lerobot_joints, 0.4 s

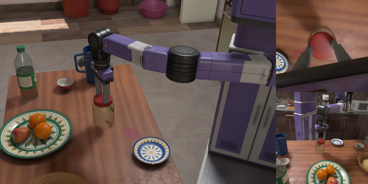R joints 63 93 97 47 84 87 108, 366 -688 148, 0 -1 -100, -62 -79 0, 55. Torso joints 349. Camera 1371 -189 964, -77 -26 -58, -34 94 3
{"j1.pos": 63.4, "j2.pos": 92.8, "j3.pos": 96.9, "j4.pos": 47.4, "j5.pos": 83.6, "j6.pos": 86.7, "j7.pos": 107.5, "grip.pos": 50, "t1.pos": 349.3}

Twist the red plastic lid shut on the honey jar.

{"j1.pos": 63.7, "j2.pos": 92.9, "j3.pos": 96.9, "j4.pos": 46.6, "j5.pos": 83.4, "j6.pos": 87.0, "j7.pos": 110.2, "grip.pos": 50, "t1.pos": 347.7}
